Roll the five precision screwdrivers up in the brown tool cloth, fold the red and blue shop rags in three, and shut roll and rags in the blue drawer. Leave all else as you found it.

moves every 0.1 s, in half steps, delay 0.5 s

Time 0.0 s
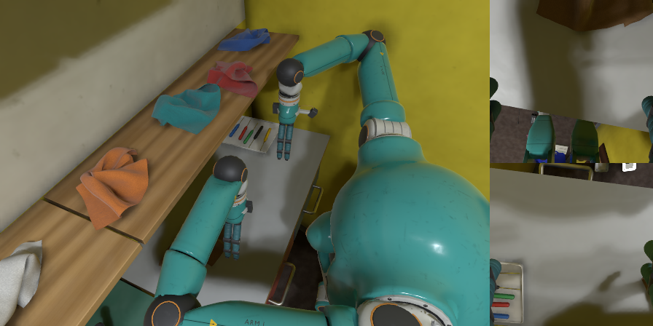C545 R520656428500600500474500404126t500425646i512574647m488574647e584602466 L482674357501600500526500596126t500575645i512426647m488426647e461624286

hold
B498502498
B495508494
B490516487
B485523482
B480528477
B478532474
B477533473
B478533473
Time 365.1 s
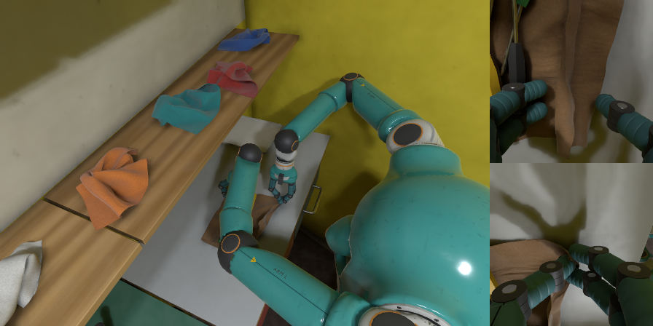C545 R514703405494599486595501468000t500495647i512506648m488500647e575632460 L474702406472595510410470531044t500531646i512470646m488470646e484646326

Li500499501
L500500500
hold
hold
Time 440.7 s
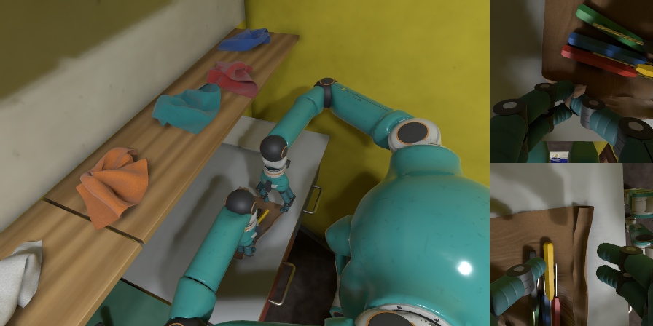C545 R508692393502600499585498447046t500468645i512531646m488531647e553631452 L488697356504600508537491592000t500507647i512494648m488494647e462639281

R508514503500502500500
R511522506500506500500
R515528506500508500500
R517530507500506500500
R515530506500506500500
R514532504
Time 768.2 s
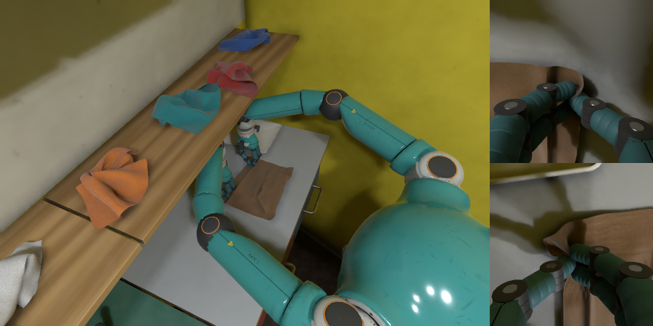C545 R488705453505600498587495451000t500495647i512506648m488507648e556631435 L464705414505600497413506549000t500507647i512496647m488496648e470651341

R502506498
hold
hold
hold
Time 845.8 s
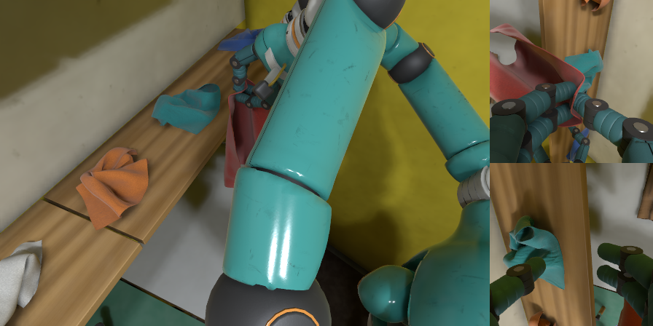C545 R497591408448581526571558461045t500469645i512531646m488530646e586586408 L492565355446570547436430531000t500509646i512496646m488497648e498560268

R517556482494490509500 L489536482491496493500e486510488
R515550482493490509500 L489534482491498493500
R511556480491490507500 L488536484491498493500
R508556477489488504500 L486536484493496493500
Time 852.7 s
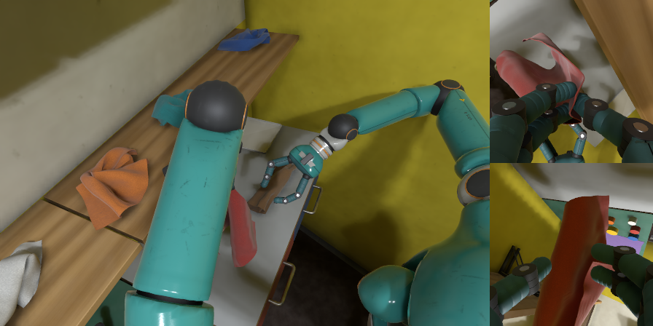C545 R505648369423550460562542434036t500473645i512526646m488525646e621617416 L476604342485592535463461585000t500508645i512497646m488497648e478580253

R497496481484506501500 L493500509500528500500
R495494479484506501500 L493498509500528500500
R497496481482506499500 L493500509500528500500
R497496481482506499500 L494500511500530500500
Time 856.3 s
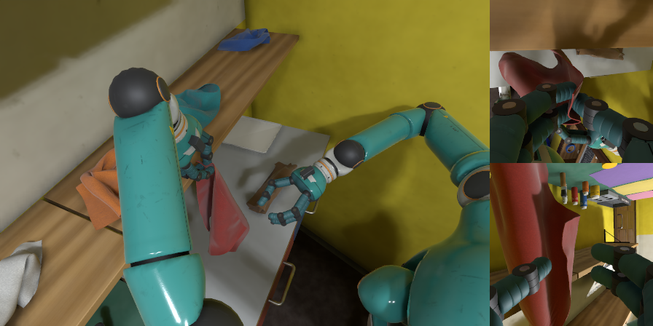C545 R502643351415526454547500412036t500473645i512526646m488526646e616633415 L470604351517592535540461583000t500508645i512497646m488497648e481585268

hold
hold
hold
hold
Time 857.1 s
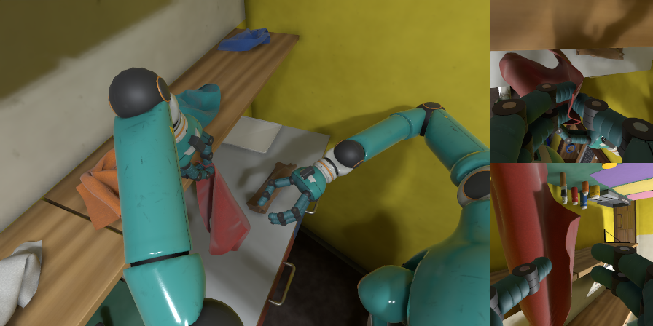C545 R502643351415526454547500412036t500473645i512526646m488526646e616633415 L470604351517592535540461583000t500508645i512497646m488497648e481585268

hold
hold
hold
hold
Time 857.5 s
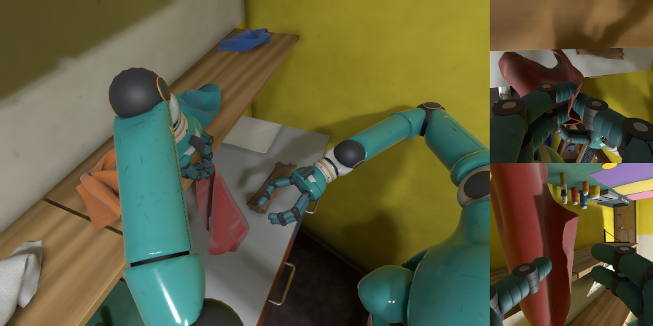C545 R502643351415526454547500412036t500473645i512526646m488526646e616633415 L470604351517592535540461583000t500508645i512497646m488497648e481585268

hold
hold
hold
R495502491500498500500t500501500i500499500m500499500
R487504480500494500500t500502500
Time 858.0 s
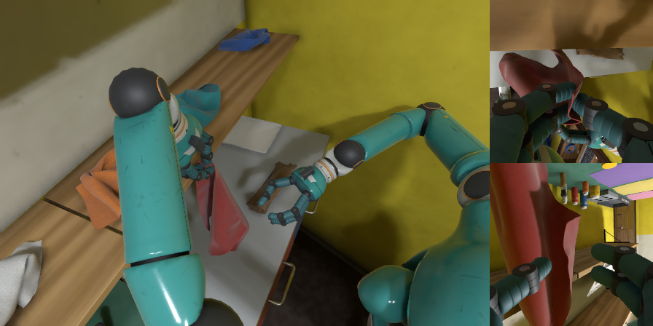C545 R502643351415526454547500412036t500473645i512526646m488526646e616633415 L470604351517592535540461583000t500508645i512497646m488497648e481585268

R478506470500490500500t500509498i500494499m500494499
R475508466500488500500t500502500i500499500m500499500
R473508463500486500500t500509498i500493499m500493499
R473508463500486500500t500498501i500500501m500501501 L500500500
R474506461500486500500t500497501i500501501
R473508463500488500500
R469510467
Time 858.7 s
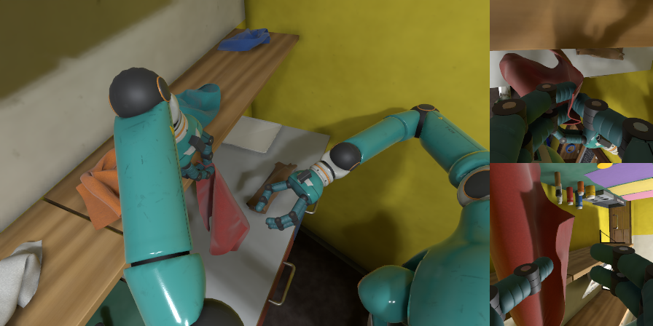C545 R499644348417526451551500414031t500476645i512524646m488524646e612635415 L470604351517592535540461583000t500508645i512497646m488497648e481585268

R466512470500498500500
R464512472
R466512472 L500500500
R473510478
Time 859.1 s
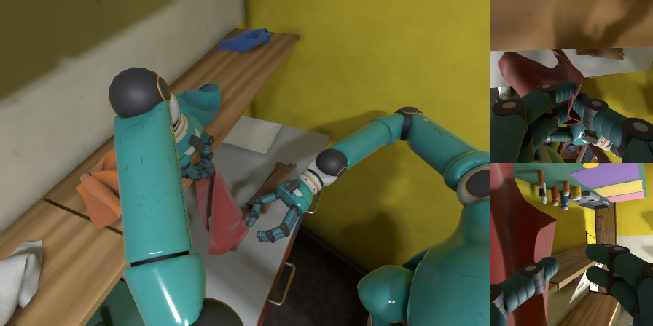C545 R494645339423526443560500420027t500478645i512522646m488522646e601636414 L470604351517592535540461583000t500508645i512497646m488497648e481585268

R480506487
R491502494
hold
R500500500
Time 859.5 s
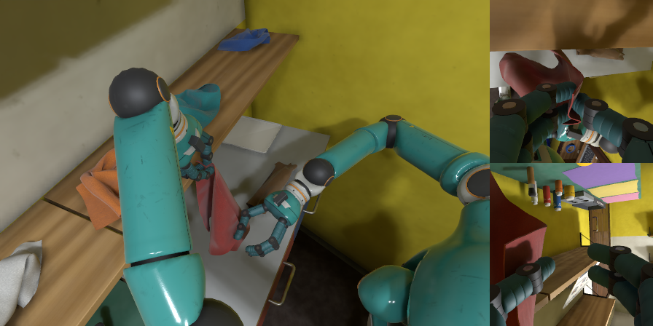C545 R487648332424526440562500422030t500476645i512523647m488523647e591641411 L470604351517592535540461583000t500508645i512497646m488497648e481585268

hold
hold
hold
hold
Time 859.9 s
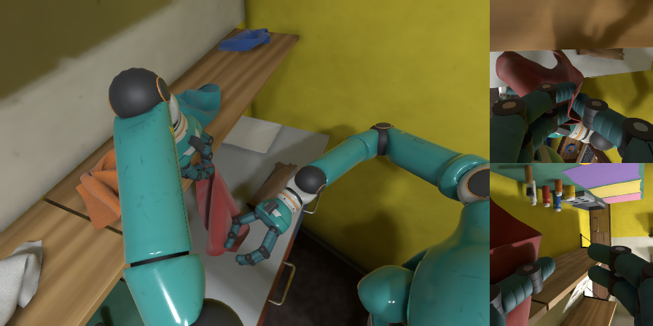C545 R482649329424526440562500422030t500476645i512523647m488523647e586644409 L470604351517592535540461583000t500508645i512497646m488497648e481585268

hold
hold
hold
hold
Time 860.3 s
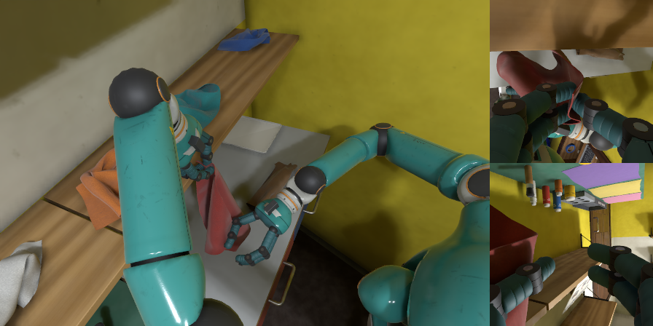C545 R482649329424526440562500421030t500476645i512523647m488523647e586644408 L470604351517592535540461583000t500508645i512497646m488497648e481585268

R511496508t500495500i500505500m500505500
R522492516t500493500i500507500m500507500
R532488525
R540486531
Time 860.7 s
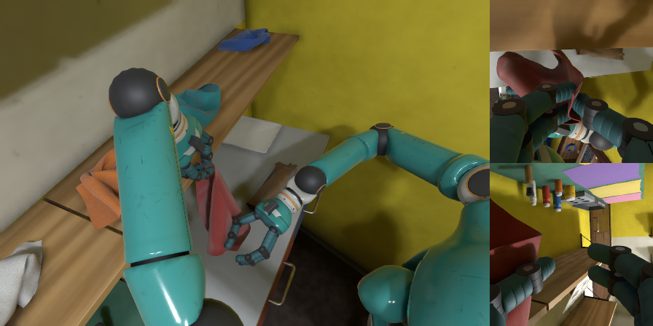C545 R482649329424526440562500421030t500476645i512523647m488523647e586644408 L470604351517592535540461583000t500508645i512497646m488497648e481585268

R543486533
R543486533
R534488526
R523492518
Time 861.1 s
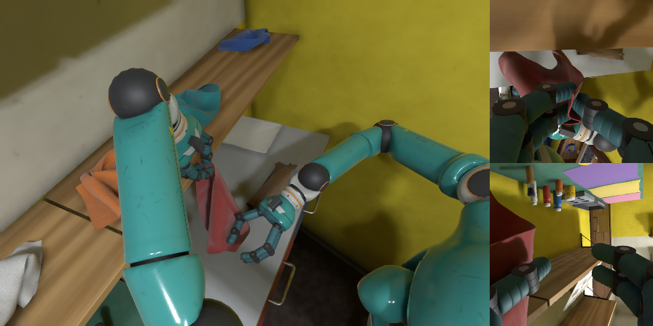C545 R485648331424526440562500421039t500471645i512528647m488528647e588643410 L470604351517592535540461583000t500508645i512497646m488497648e481585268

R511496510
hold
hold
hold
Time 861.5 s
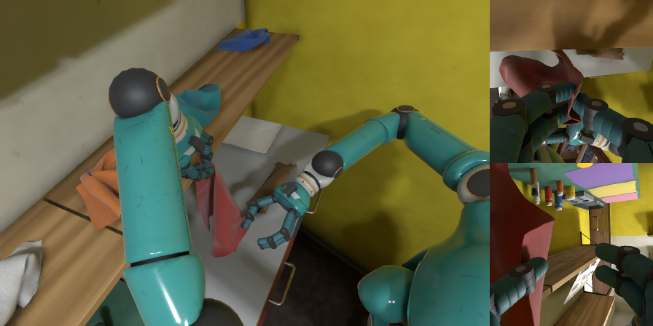C545 R494645338424526441562500421043t500469645i512530647m488530647e599634414 L470604351517592535540461583000t500508645i512497646m488497648e481585268

hold
hold
hold
hold
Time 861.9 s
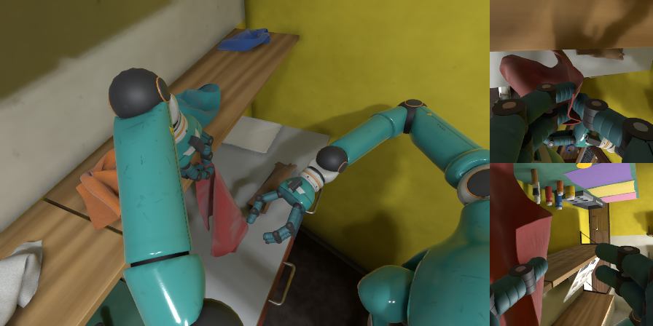C545 R496644340424526440562500421043t500469645i512530647m488530647e604631415 L470604351517592535540461583000t500508645i512497646m488497648e481585268

hold
hold
hold
hold
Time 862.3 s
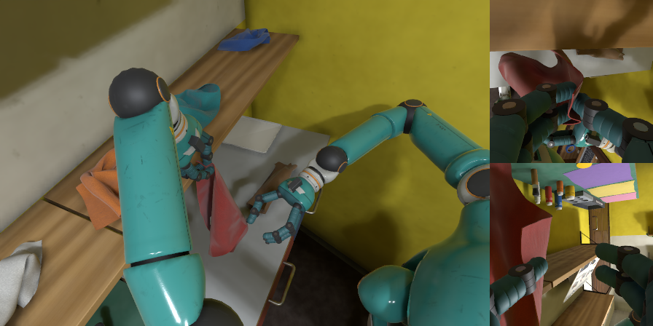C545 R496644340424526440562500421043t500469645i512530647m488530647e604631415 L470604351517592535540461583000t500508645i512497646m488497648e481585268

hold
hold
hold
hold
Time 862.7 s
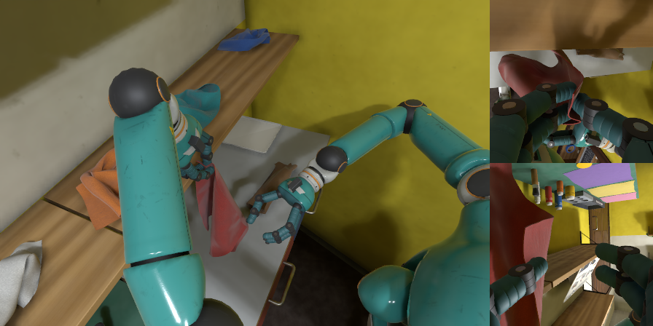C545 R496644340424526440562500421043t500469645i512530647m488530647e604631415 L470604351517592535540461583000t500508645i512497646m488497648e481585268

hold
hold
hold
hold
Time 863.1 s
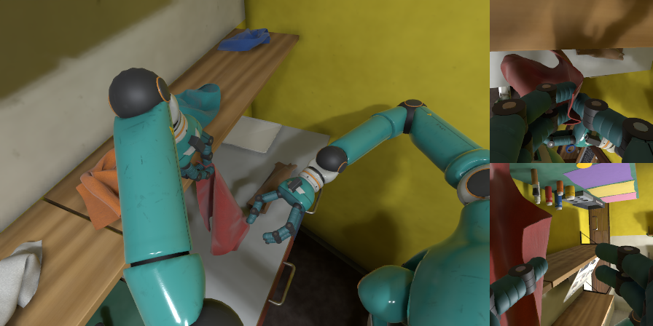C545 R496644340424526440562500421043t500469645i512530647m488530647e604631415 L470604351517592535540461583000t500508645i512497646m488497648e481585268

hold
hold
hold
hold
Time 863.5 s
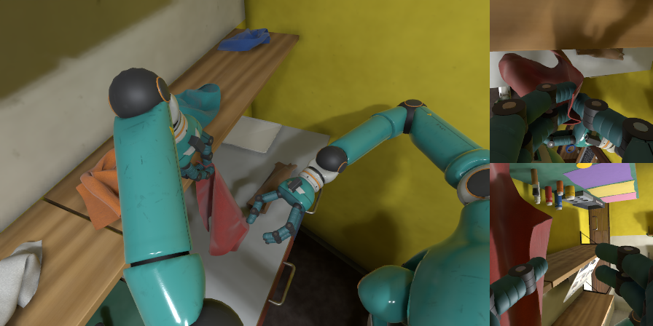C545 R496644340424526440562500421043t500469645i512530647m488530647e604631415 L470604351517592535540461583000t500508645i512497646m488497648e481585268

hold
hold
hold
hold
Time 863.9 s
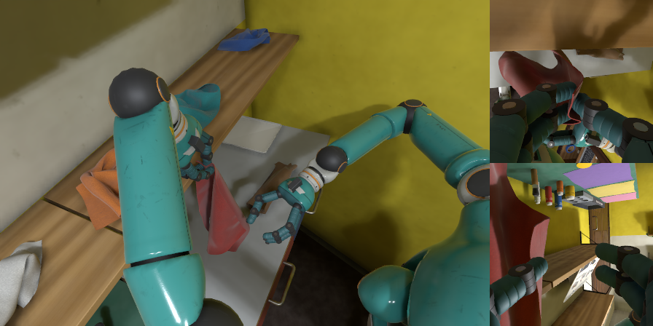C545 R496644340424526440562500421043t500469645i512530647m488530647e604631415 L470604351517592535540461583000t500508645i512497646m488497648e481585268

hold
hold
hold
hold
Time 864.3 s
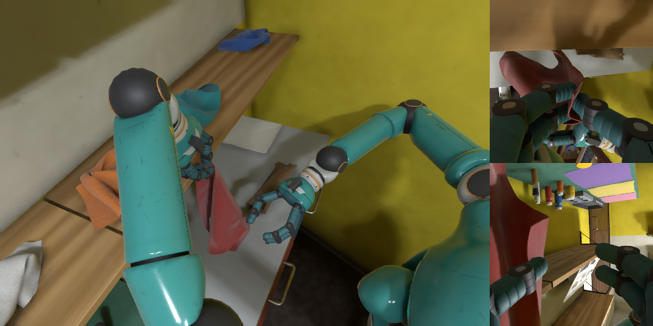C545 R496644340424526440562500421043t500469645i512530647m488530647e604631415 L470604351517592535540461583000t500508645i512497646m488497648e481585268

hold
hold
hold
hold
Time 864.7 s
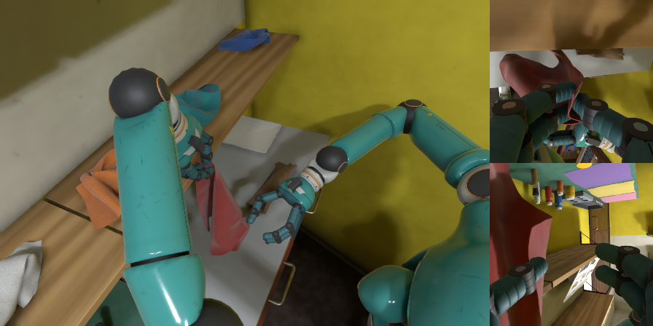C545 R496644340424526440562500421043t500469645i512530647m488530647e604631415 L470604351517592535540461583000t500508645i512497646m488497648e481585268

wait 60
R499502508t500505500i500495500m500495500
R497502520
R495502532t500505500i500495500m500495500
R494504538
R492504539t500509497i500493498m500493498
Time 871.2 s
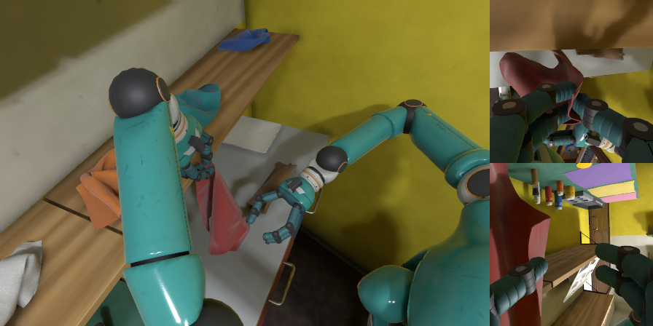C545 R496644340424526440562500421043t500469645i512530647m488530647e604631415 L470604351517592535540461583000t500508645i512497646m488497648e481585268

R490502537t500503499i500497499m500497499
R485506518t500499500i500500501m500500501
R476510496t500496502i500502501m500502501
R471510481
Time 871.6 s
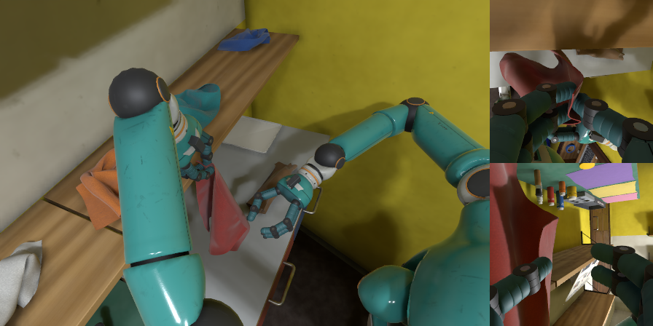C545 R496645344424526440562500422034t500474645i512525647m488525647e605629416 L470604351517592535540461583000t500508645i512497646m488497648e481585268

R469510477t500499501e462494498
R469510477
R471510477
R477510480
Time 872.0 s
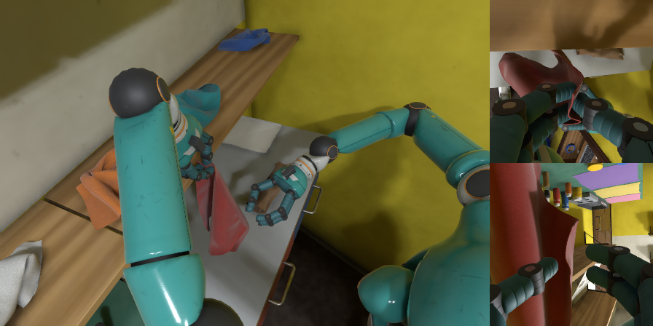C545 R494646350425526440562500422026t500478644i512521646m488522646e606633415 L470604351517592535540461583000t500508645i512497646m488497648e481585268

R484506487
hold
R498502500
hold
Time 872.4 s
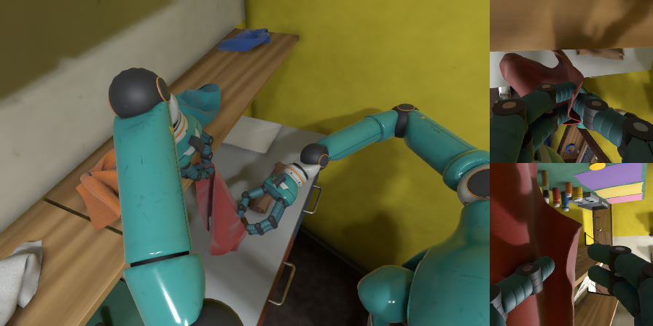C545 R487648346424526440562500422030t500476646i512523647m488523647e598633414 L470604351517592535540461583000t500508645i512497646m488497648e481585268

hold
hold
hold
hold
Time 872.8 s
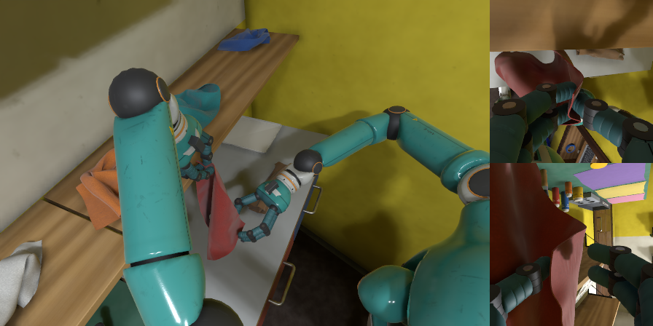C545 R483649343424526440562500422030t500476646i512523647m488523647e594634413 L470604351517592535540461583000t500508645i512497646m488497648e481585268

hold
hold
hold
hold
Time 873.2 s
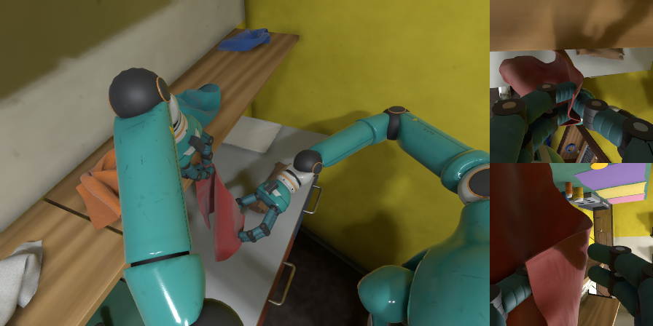C545 R483649343424526440562500422030t500476646i512523647m488523647e593634413 L470604351517592535540461583000t500508645i512497646m488497648e481585268

hold
hold
hold
hold
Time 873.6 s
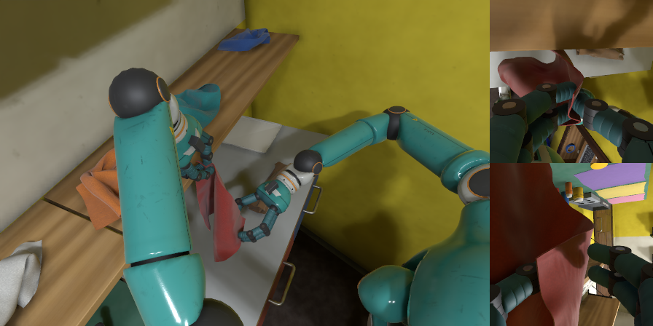C545 R483649343424526440562500422030t500476646i512523647m488523647e594634413 L470604351517592535540461583000t500508645i512497646m488497648e481585268

hold
hold
hold
hold
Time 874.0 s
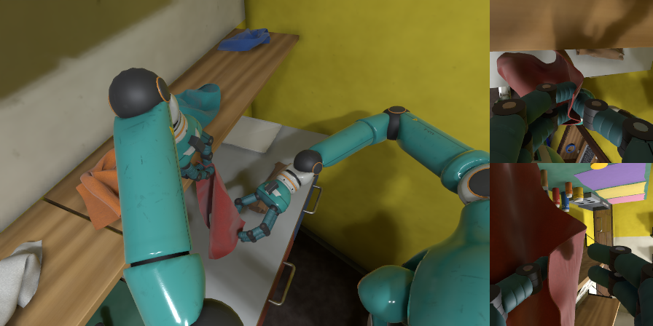C545 R483649343424526440562500422030t500476646i512523647m488523647e594634413 L470604351517592535540461583000t500508645i512497646m488497648e481585268

hold
hold
hold
hold
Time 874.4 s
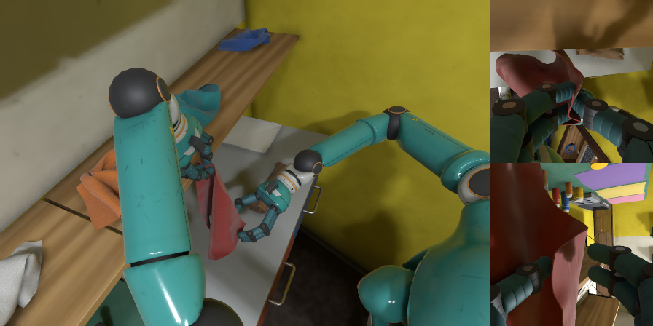C545 R483649343424526440562500422030t500476646i512523647m488523647e594634413 L470604351517592535540461583000t500508645i512497646m488497648e481585268

hold
hold
hold
hold
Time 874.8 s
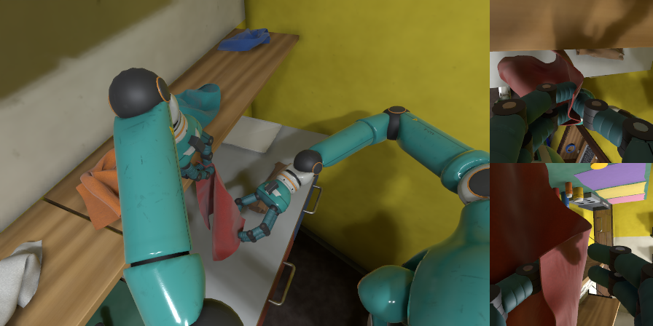C545 R483649343424526440562500422030t500476646i512523647m488523647e594634413 L470604351517592535540461583000t500508645i512497646m488497648e481585268

hold
hold
hold
hold
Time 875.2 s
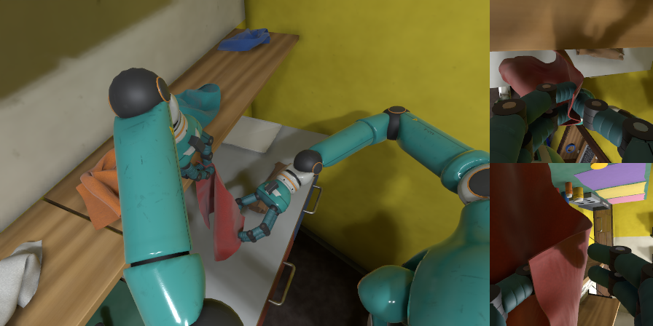C545 R483649343424526440562500422030t500476646i512523647m488523647e594634413 L470604351517592535540461583000t500508645i512497646m488497648e481585268

hold
hold
hold
hold
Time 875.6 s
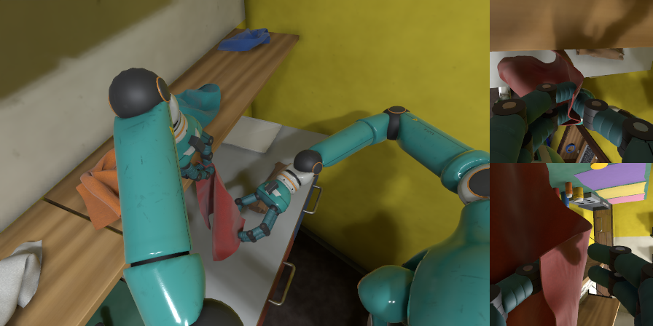C545 R483649343424526440562500422030t500476646i512523647m488523647e594634413 L470604351517592535540461583000t500508645i512497646m488497648e481585268

hold
Rt500506500i500495500m500495500
hold
Rt500506500i500495500m500495500
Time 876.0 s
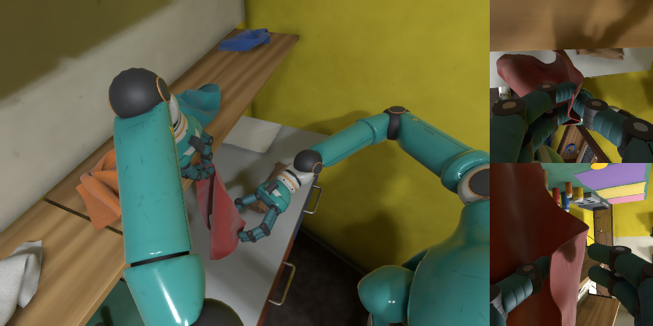C545 R483649343424526440562500422030t500476646i512523647m488523647e594634413 L470604351517592535540461583000t500508645i512497646m488497648e481585268

Rt500506500i500495500m500495500
Rt500505500i500495500m500495500
Rt500506500i500495500m500495500
Rt500506500i500495500m500495500
Rt500506500i500495500m500495500
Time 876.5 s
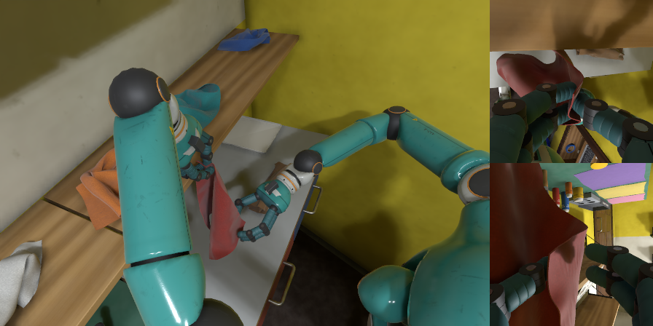C545 R483649343424526440562500422023t500480646i512520647m488520647e594634413 L470604351517592535540461583000t500508645i512497646m488497648e481585268

Rt500506500i500495500m500495500
Rt500506500i500495500m500495500
Rt500506500i500495500m500495500
Rt500505500i500494500m500495500
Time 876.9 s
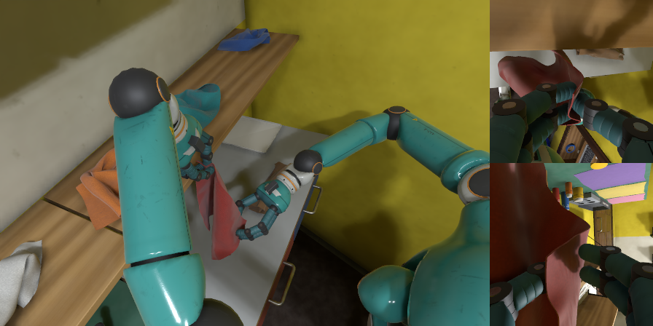C545 R483649343424526440562500422011t500486646i512514647m488514647e594634413 L470604351517592535540461583000t500508645i512497646m488497648e481585268

Ri500493499m500494499
Rt500503499i500492499m500493499
Rt500508496i500494497m500494497
Rt500513494i500490495m500491496
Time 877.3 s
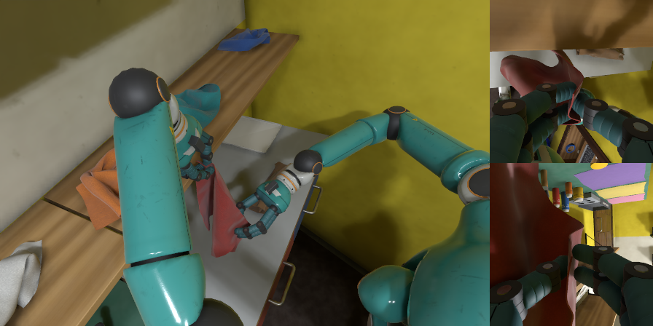C545 R483649343424526440562500422000t500494646i512508647m488509647e594634413 L470604351517592535540461583000t500508645i512497646m488497648e481585268

Rt500518491i500487493m500488494
Rm500487494
hold
hold
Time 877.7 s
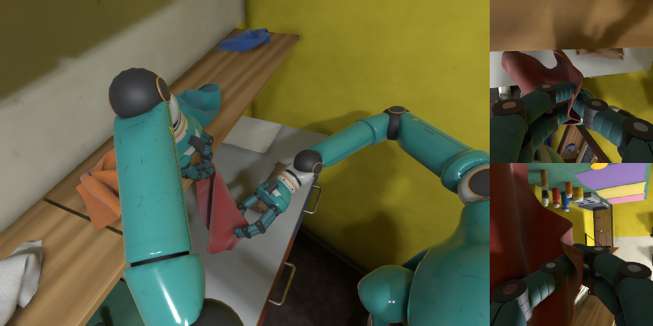C545 R483649343424526440562500422000t500494647i512506648m488507648e594634413 L470604351517592535540461583000t500508645i512497646m488497648e481585268

hold
hold
hold
hold
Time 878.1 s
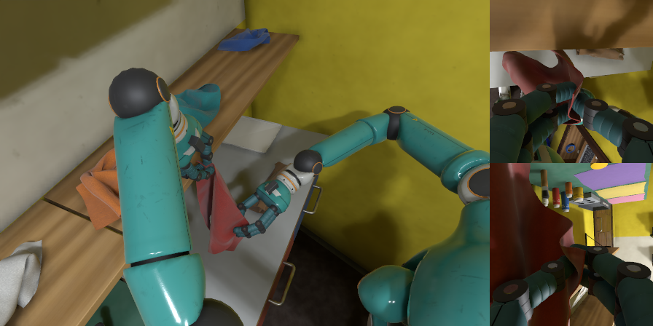C545 R483649343424526440562500422000t500496646i512505647m488505647e594634413 L470604351517592535540461583000t500508645i512497646m488497648e481585268

hold
hold
hold
hold
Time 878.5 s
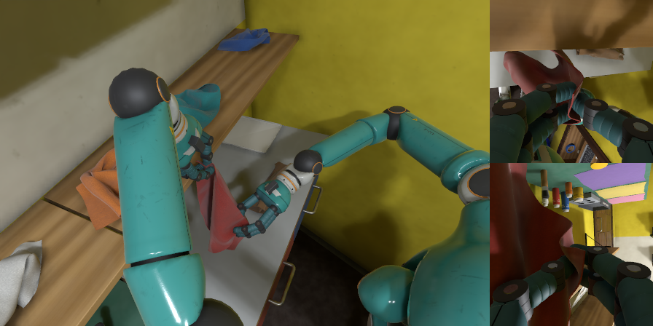C545 R483649343424526440562500422000t500496646i512505647m488505647e594634413 L470604351517592535540461583000t500508645i512497646m488497648e481585268

hold
hold
R502498502506498501500 L501504496500496500500
R503498507512496502500 L501508492500488500500
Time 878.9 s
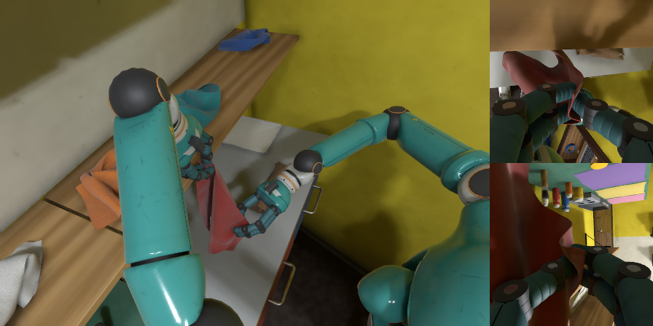C545 R483649343424526440562500422000t500496646i512505647m488505647e594634413 L470604351517592535540461583000t500508645i512497646m488497648e481585268

R506496511519496505500 L500512486502482498500
R508496513525496508500 L501516482502478498500
R508496513527494508500 L501516482502476498500
R508496515525494508500 L503518482502474498500
R508496515525494506500 L503518482500474498500
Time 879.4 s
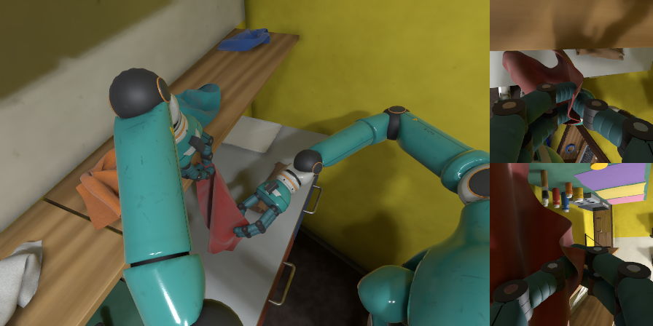C545 R483649343425527440562501422000t500496646i512505647m488505647e594634413 L470604350517592535540461583000t500508645i512497646m488497648e481585267

R508494513525494506500 L503518482500476500500
R508494513525494508500 L503516482502476500500
R508496513525496508500 L501516482502476498500
R508496513527496506500 L501518482502476498500
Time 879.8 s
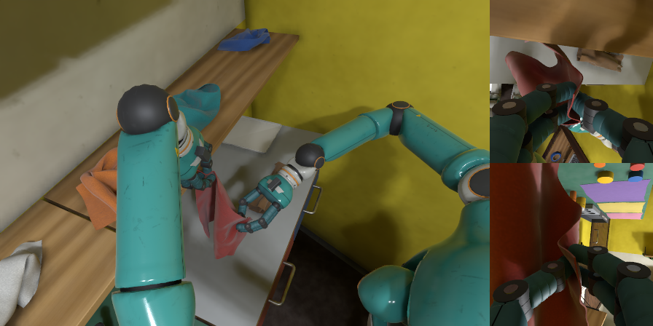C545 R485649346425533442565517426000t500497646i512505647m488505647e595630414 L470607347512592538526460588000t500508645i512497646m488498648e477588260

R508496513527494506500 L503516484500476498500
R508496513525494508500 L503516484500474498500
R508498513525494508500e510476502 L503518484502476498500
R510496514525494506500 L501518482502476500500
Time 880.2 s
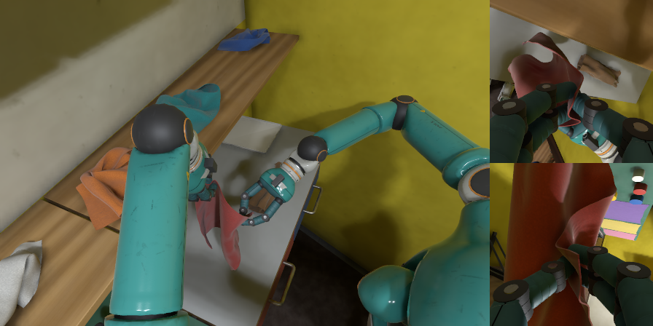C545 R487648349426540446567534433000t500497646i512505647m488505647e597626415 L471611343504591541509459591000t500508645i512497646m488498648e474590253

R508494513525494506500 L503516482502476500500
R508498513525494506500 L503518482500474498500
R508496515527494508500 L503516484500474498500
R508496513527494508500 L501516484502476498500
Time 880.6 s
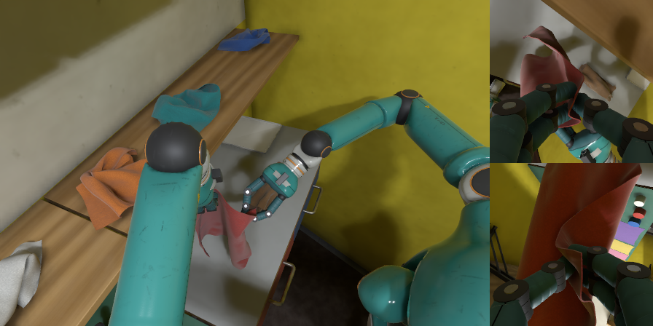C545 R488647352425546451567549444000t500497646i512504647m488505647e598622416 L471614340498591542492458590000t500508645i512497646m488498648e472591247

R508496513525496506500 L503518482502476500500
R508496513525496506500 L504520485502476500500
R508496513524496504500 L504520486502474500500
R508494513519504495500 L506522489500474500500
